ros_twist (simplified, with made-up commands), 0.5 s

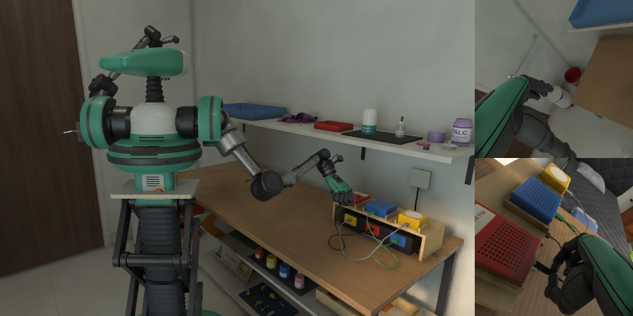R 91 -723 109, 3 -4 -100, -83 -56 0, 0, tips 18 37 106, 20 52 108, 6 44 67, -9 40 59, -21 40 54. L 484 77 625, 0 0 -100, -100 0 0, 96, tips 15 12 123, 21 -106 124, 4 -106 125, -13 -107 122, -28 -104 102. Base. Camera -1097 -320 636, 97 2 -26, 2 -100 -1

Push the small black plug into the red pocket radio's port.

right_twist: {linear: {x: 0.005, y: -0.006, z: 0.000}, angular: {x: 0.00, y: 0.00, z: 0.00}}
right_gripper: {position: 0.000}
right_thumb: {thumb_x: 0.000, thumb_y: 0.000, thumb_z: 0.000}
right_index: {index_x: 0.000, index_y: 0.000, index_z: 0.000}
right_middle: {middle_x: 0.000, middle_y: 0.002, middle_z: -0.008}
right_ring: {ring_x: -0.002, ring_y: 0.003, ring_z: -0.005}
right_little: {little_x: -0.001, little_y: 0.003, little_z: -0.005}
left_twist: {linear: {x: 0.000, y: 0.000, z: 0.000}, angular: {x: 0.00, y: 0.00, z: 0.00}}
left_gripper: {position: 0.096}
left_thumb: {thumb_x: 0.000, thumb_y: 0.000, thumb_z: 0.000}
left_index: {index_x: 0.000, index_y: 0.000, index_z: 0.000}
left_middle: {middle_x: 0.000, middle_y: 0.000, middle_z: 0.000}
left_ring: {ring_x: 0.000, ring_y: 0.000, ring_z: 0.000}
left_little: {little_x: 0.000, little_y: 0.000, little_z: 0.000}
cmd_vel: {linear: {x: 0.000, y: 0.000}, angular: {z: 0.000}}
